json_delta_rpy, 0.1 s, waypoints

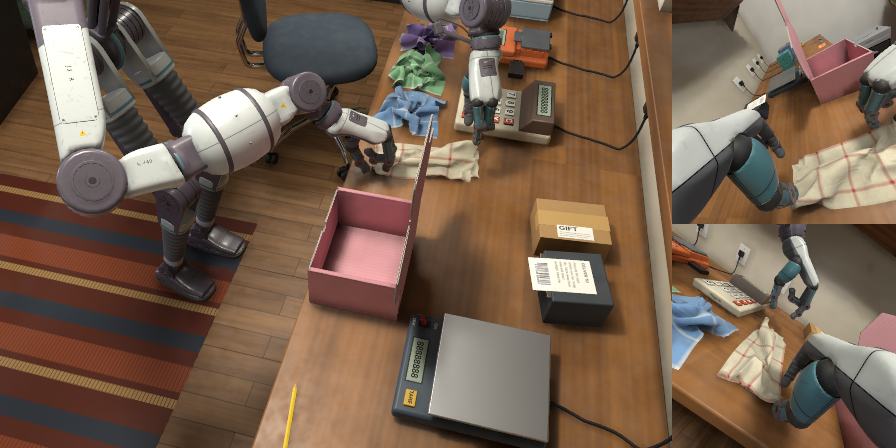R 656 -57 784, 20 5 -98, 95 25 20, 13, tips 22 34 153, 23 81 155, 9 54 93. L 833 77 855, 3 -5 -100, -52 85 -6, 30, tips 21 -23 153, 22 -93 154, 9 -54 93. Base. Camera 1004 -1024 1743, -28 60 -75, 91 42 0

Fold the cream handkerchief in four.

{"right": {"position": {"x": 0.0, "y": 0.0, "z": 3.5}, "thumb": {"thumb_x": 0.0, "thumb_y": -0.5, "thumb_z": -0.3}, "index": {"index_x": -0.1, "index_y": -0.3, "index_z": 0.0}, "middle": {"middle_x": 0.0, "middle_y": 0.0, "middle_z": 0.2}}, "left": {"position": {"x": -1.6, "y": 0.9, "z": 1.0}, "rotation": {"roll": -0.1, "pitch": 0.2, "yaw": 1.0}, "grip": 0.29, "thumb": {"thumb_x": 0.0, "thumb_y": 4.0, "thumb_z": 0.0}, "index": {"index_x": -1.0, "index_y": -3.5, "index_z": 0.0}, "middle": {"middle_x": 0.0, "middle_y": 0.0, "middle_z": 0.1}}, "base": {"forward": 0.0, "left": 0.4, "turn_left": 0.0}}
